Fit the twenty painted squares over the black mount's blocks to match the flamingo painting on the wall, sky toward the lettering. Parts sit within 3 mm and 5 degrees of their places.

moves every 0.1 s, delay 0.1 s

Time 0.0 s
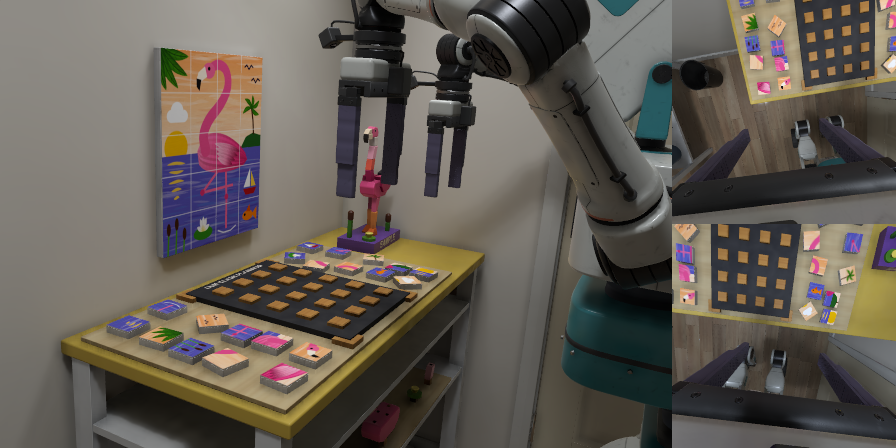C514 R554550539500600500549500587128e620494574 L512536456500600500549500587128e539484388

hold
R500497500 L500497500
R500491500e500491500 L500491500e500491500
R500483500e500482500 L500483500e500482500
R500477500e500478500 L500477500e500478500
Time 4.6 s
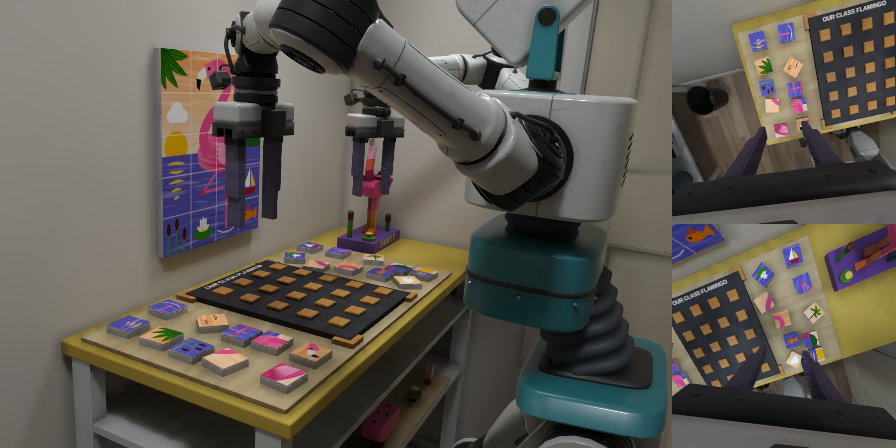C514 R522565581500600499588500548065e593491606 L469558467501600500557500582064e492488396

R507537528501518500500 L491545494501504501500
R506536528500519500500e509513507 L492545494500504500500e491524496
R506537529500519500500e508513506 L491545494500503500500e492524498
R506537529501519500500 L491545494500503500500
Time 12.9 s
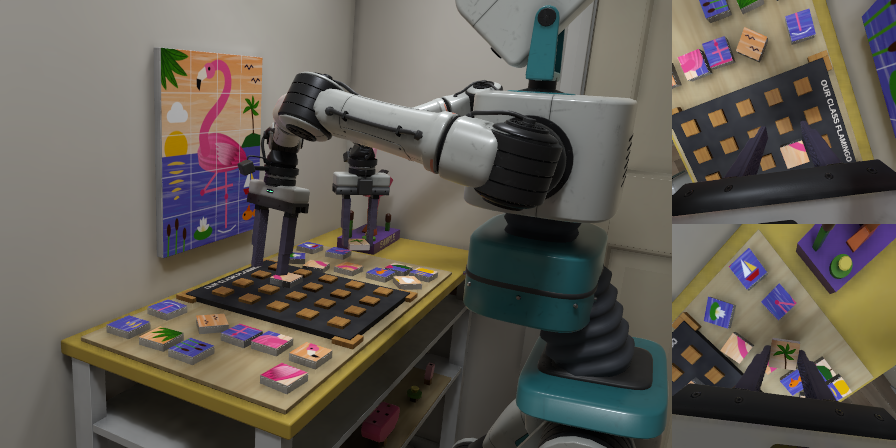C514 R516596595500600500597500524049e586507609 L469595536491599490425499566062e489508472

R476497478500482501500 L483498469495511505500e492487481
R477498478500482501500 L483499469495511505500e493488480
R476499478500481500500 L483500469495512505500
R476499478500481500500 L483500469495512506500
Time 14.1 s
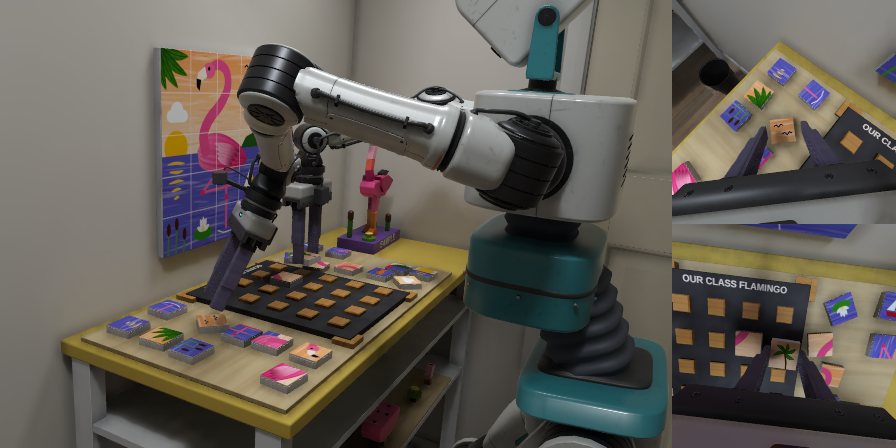C514 R486599567500600500548500588049e555513589 L448599497459590486468500595062e479503440

R500508501 L500507500e499506502
Le500501501
hold
hold
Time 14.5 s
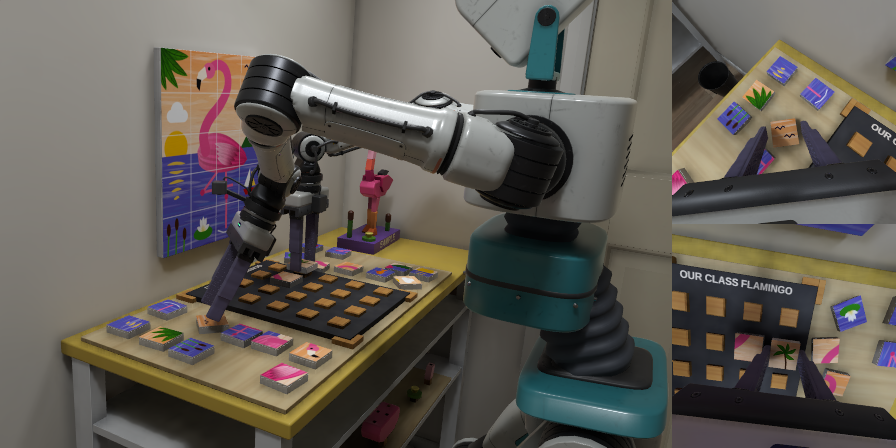C514 R486602567500600500548500588049e555514590 L448602497458590486468500595062e479504441

R500503500 L500506500501500500500
R501506500 L501511500
R501509500 L501513499
R500510500 L500511500
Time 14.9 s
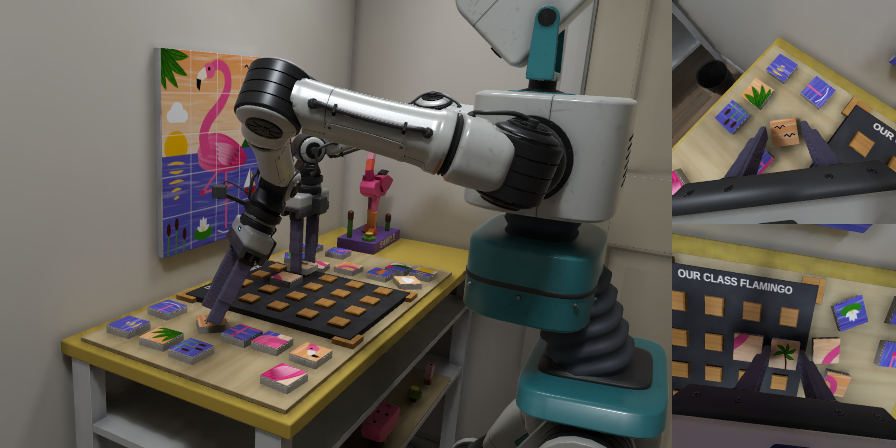C514 R486603567500600500548500588049e555515590 L448604497458590486468500595062e479506441

R501508500 L500507500e498509498
Le499505499
L499501500
R501504500499500499506 L500500501500500500486
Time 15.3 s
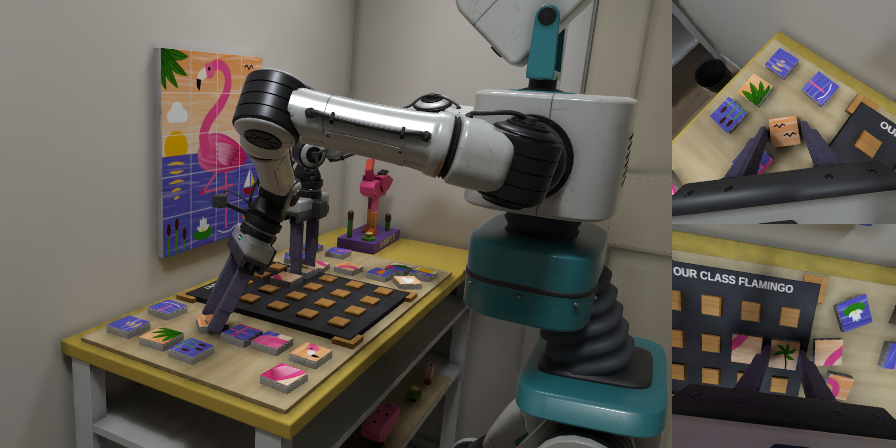C514 R486605567499600500548500588049e554516589 L448607497458590486468500595062e478509441

hold
hold
hold
R499500500
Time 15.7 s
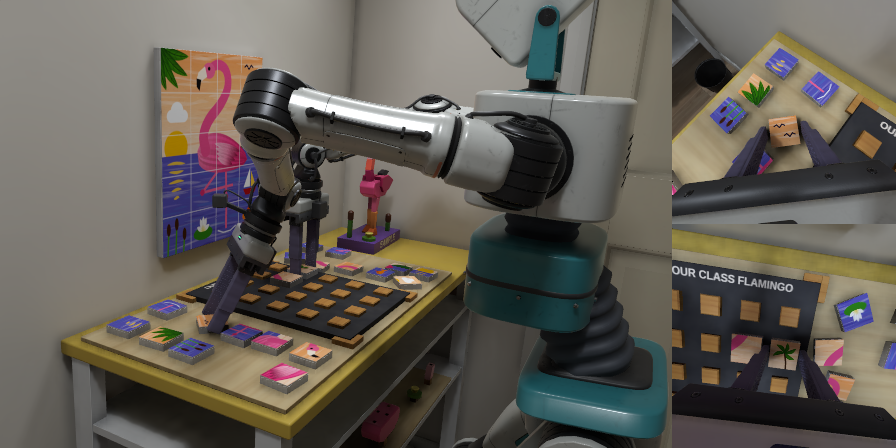C514 R486606567501600499548500588055e554517589 L448607497458590486468500595053e478509441

hold
R500498500 L500498500500500500497
R500489500 L500489500
R500480502 L500479502
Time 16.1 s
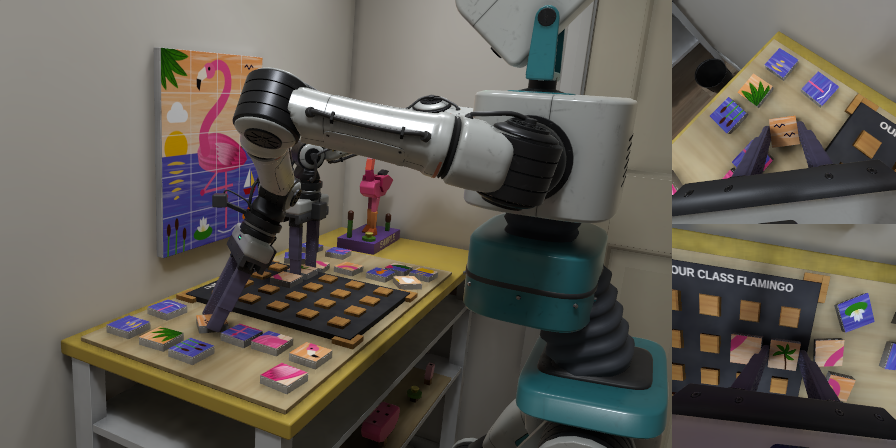C514 R486605567501600499548500588055e554516590 L448606497458590486468500595049e478508441

R500479510501500501500 L504477512500503500496
R501483519501501502509 L508482525500508500509
R501488529502501503500 L511486539500512500490e505495522
R501491535502501504500 L513490547500514500500e507497530
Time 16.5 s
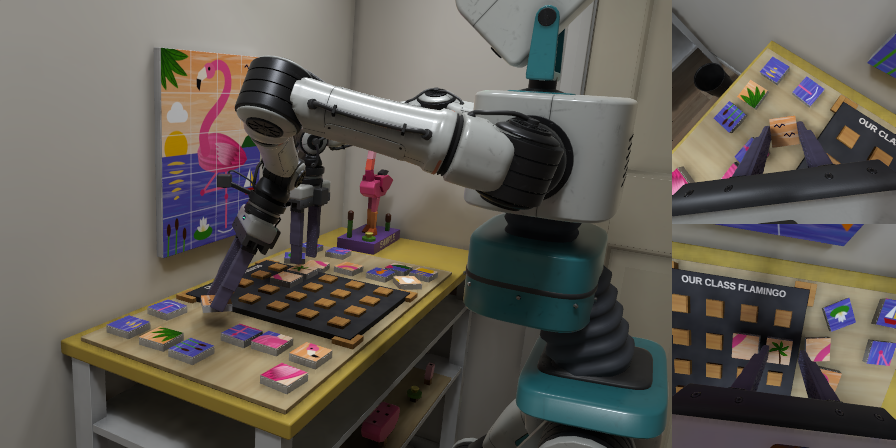C514 R486598571499600501548500587055e557512592 L450598502458590489474499597048e479505442

R501493538502501504500 L514492550500514500500e509498532
R501495538502501504500 L515494549500515500509
R502498537503501504500 L515496550500515500500
R501498535503501503500e512499508 L513497547501514500500
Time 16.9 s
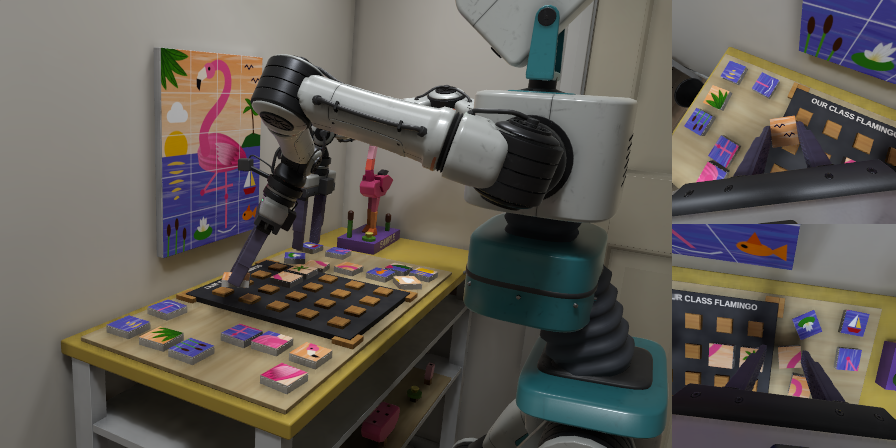C514 R486594588493600503550501587064e564511597 L456594524457590498495500600046e483504456

R500499522e506497503 L508498528501509500500
hold
hold
R500500500500500500500 L500500500500500500515
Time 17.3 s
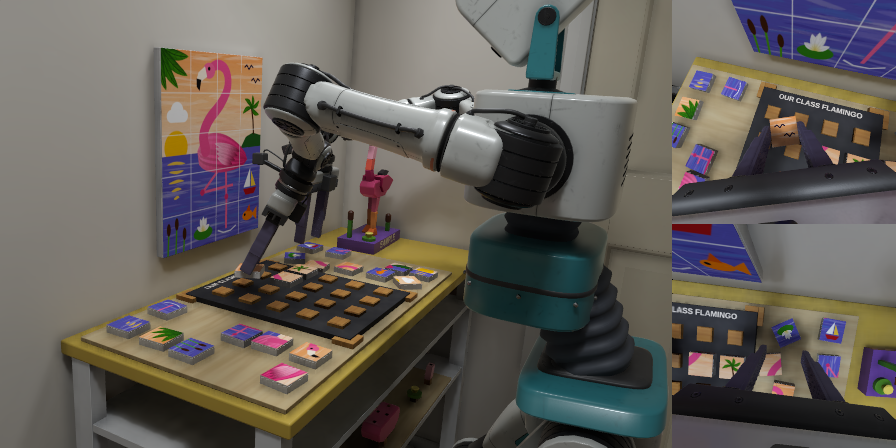C514 R487594597490599506550500586064e567511599 L459594536457590504509500600049e485506464

hold
hold
hold
R500494511501500501500 L499498499502500500491
